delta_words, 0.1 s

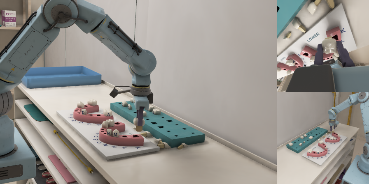R 24 376 1168, 0 100 0, 10 0 -100, 32. Base. Camera 471, 1 23 97, 100 -6 0

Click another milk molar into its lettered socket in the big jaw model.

R left 10 down 2 near 18 ccw 8 close 32 B500500500
